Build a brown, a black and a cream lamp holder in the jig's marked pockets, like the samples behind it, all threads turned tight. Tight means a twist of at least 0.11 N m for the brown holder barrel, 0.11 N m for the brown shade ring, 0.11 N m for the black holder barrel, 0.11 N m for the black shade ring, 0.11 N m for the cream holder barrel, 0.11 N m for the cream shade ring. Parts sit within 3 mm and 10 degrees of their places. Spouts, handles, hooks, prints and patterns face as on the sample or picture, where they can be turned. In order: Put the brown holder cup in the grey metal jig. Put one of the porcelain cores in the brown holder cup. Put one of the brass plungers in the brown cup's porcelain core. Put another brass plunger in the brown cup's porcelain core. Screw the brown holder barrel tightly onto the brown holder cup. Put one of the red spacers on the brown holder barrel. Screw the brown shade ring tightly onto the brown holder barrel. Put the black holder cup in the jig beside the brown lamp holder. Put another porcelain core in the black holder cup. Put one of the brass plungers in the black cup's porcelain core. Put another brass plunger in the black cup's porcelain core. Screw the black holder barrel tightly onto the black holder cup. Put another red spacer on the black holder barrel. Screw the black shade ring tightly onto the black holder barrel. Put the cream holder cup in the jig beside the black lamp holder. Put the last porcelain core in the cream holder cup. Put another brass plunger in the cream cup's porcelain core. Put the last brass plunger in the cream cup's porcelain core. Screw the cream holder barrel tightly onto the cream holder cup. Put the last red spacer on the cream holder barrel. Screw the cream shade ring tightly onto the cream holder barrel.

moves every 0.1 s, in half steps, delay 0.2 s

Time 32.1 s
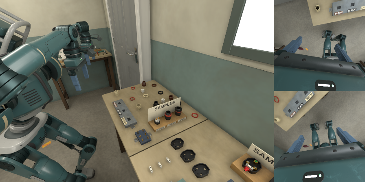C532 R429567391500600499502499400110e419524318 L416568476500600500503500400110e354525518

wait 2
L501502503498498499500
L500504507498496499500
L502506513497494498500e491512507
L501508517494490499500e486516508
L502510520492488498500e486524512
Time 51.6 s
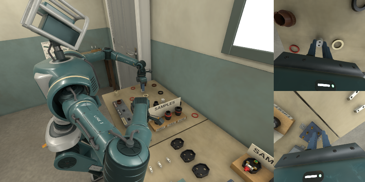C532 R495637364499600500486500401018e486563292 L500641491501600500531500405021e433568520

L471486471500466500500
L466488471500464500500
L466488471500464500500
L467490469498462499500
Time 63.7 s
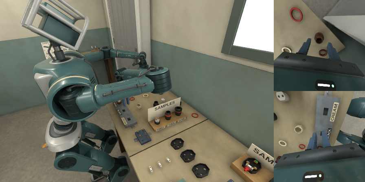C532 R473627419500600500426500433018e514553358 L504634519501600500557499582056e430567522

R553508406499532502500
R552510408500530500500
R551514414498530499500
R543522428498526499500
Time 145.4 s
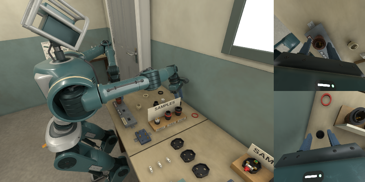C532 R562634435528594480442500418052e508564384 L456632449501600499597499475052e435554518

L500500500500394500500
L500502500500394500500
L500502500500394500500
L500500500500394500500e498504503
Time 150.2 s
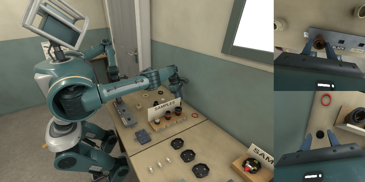C532 R562634435528594480442500418052e508564384 L456632449501600499532499405043e435552517

L500500500500552500500
L500500500500534500500
Le501492498
hold
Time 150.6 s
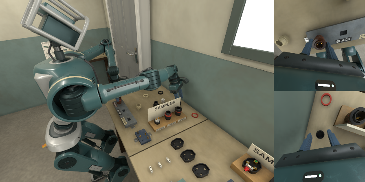C532 R562634435528594480442500418052e508564384 L456632449501600499492499400043e435552517

hold
L499500502500520500500
L499500502500538500500
L500500500502546501500
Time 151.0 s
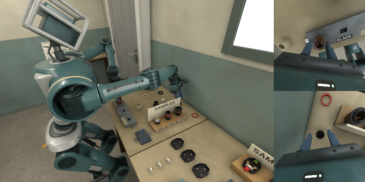C532 R562634435528594480442500418052e508564384 L456632449501600499487499401042e435551517

L500500500502544501500
L500500500500528500500
hold
hold
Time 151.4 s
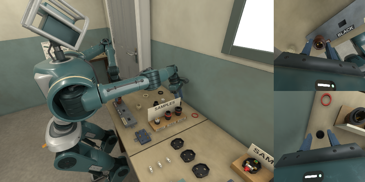C532 R562634435528594480442500418052e508564384 L456632449500600499458499409044e436551517

L500500500500502500511
hold
hold
hold
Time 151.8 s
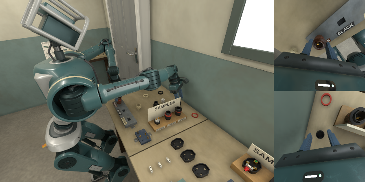C532 R562634435528594480442500418052e508564384 L456632449500600499454499411045e435551517

R500502500 L500498500
R499514502 L500482500
R499526502 L501466505500496500500
R499530502 L512462528500486500500
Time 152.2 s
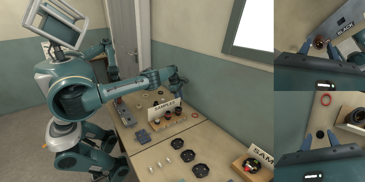C532 R562634435528594480442500418052e508564384 L456632449500600499454499411054e435551517

R500528500498500499500 L522468553500474500500
R500522500 L528488570500468500500e445496530
R500516500500500500470 L534506580500466500500e445504530
L535516583500466500500e450512526
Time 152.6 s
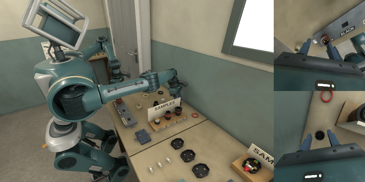C532 R562640435528594479442500418052e507568386 L459624457501600499466499406054e428547521

L534518585500466500500
L535518583502468501500
L535520583502468501500
L535520583501466498500
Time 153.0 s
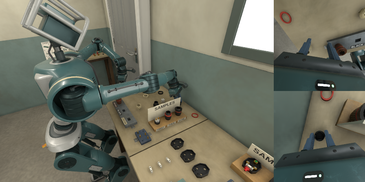C532 R562642435528594480442500418033e506569386 L467628476500600499492499400054e417549527

L535520583501466498500
L532524579502468501500
R500498500 L531526574502470501500e499506502
R498480499500494500500 L526530562501472498500
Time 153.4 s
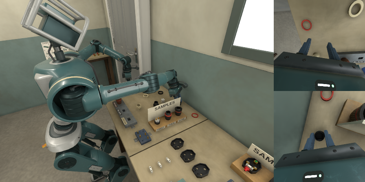C532 R562642435528594480442500418033e506569386 L474633495500600500518500402054e412553530

R494458499500486500500 L521532547501478498500
R475440499500478500500 L510530527500486500500
R450436498499470502500 L505524512501492498500
R423452492499466502500 L501514505
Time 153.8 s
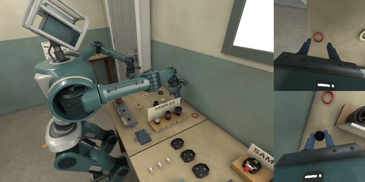C532 R560636435530594482448500414033e508565383 L479639508500600500536500407054e413556530

R406476491500466500500
R398492491500466500500 L501500498500500500500
R396502492499466502500
R396506492499464502500
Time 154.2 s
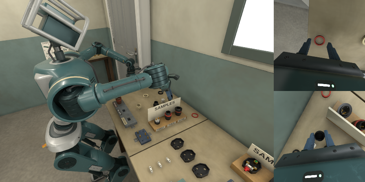C532 R543627434534594490472500404033e512553370 L479642509500600500538500408054e413558530

R397506490499464502500
R396504492499466502500e498482492
R396504492499466502500
R395504494499464502500
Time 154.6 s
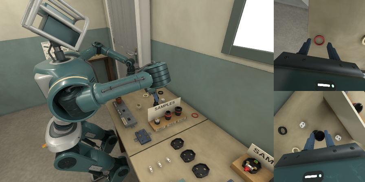C532 R520627432535594499499500400033e512549364 L479642508500600500538500408054e413558530

R396504492500464500500
R396504492500466500500
R396504492499466502500
R396506492499464502500
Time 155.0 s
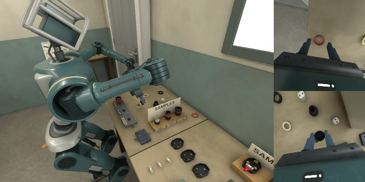C532 R496628430534594508526499403033e512546365 L479642508500600500538500408054e413558530

R398510491500466500500e488500548
R414516493500470500500e486506552
R433524495499476502500e488514544
R457528498499484502500 L500500500
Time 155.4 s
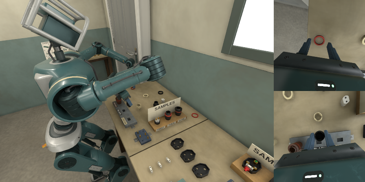C532 R474630428531594517550499413033e510546373 L479642508500600500538500408054e413558530

R479524499500490500500
R491514499
R498506499
hold
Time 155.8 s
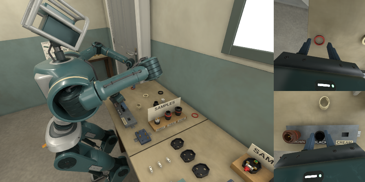C532 R466635428528594520559499420033e508550381 L479642508500600500538500408054e413558530

hold
hold
R500506500505500496500
R501512498507500492500
R499514497
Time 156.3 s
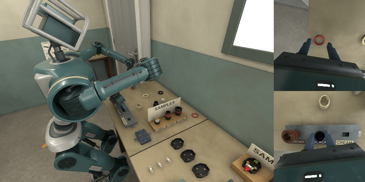C532 R466635428528594520559499420033e508550381 L479642508500600500538500408054e413558530

R500514500501502498500
R500512500
R502512501
hold
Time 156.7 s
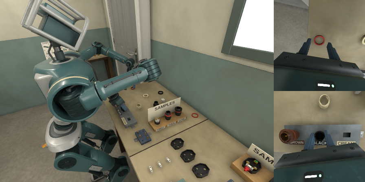C532 R466638427532592523559499419033e507553383 L479642508500600500538500408054e413557530

R500506500
R500508500
R500508500500498500500
hold
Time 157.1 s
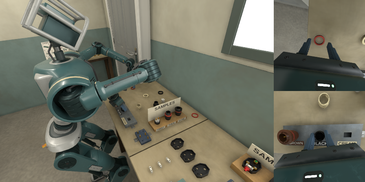C532 R466639427532592522558500419033e507553384 L479642508500600500538500408054e413558530

R500508500
hold
hold
hold
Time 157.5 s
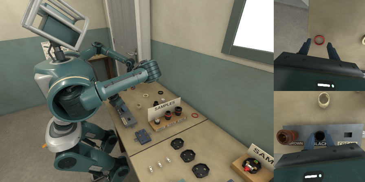C532 R466639427532592523558500419033e507554384 L479642508500600500538500408054e413558530

R500500500500500500500
hold
hold
hold
R500500500500500500512
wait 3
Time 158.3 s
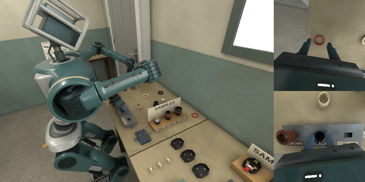C532 R466640427532592523558500419037e507554384 L479642508500600500538500408054e413558530

R500492500
R500476500
R511458502498504503500
R534444509496516507500
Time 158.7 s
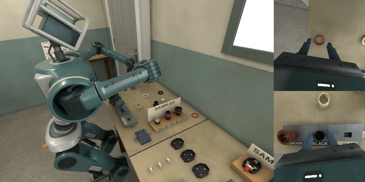C532 R466638427532592523558500419045e507554384 L479642508500600500538500408054e413558530

R560448517494526510500
R583474525493530512500
R595496528492530514500
R598508530494530515500
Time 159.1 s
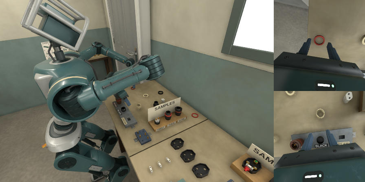C532 R475628430529595515546500411045e509546376 L479642508500600500538500408054e413558530

R598512530496530514500
R598512530496530514500
R597512532496530514500
R597512532497530512500
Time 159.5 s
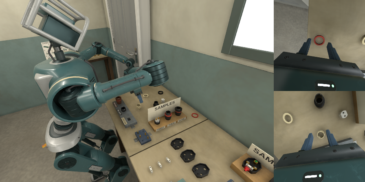C532 R497630437520598505525500403045e511549369 L479642508500600500538500408054e413558530

R596514531499530513500
R597514532501530514500
R590514532501528514500
R577514527501526510500
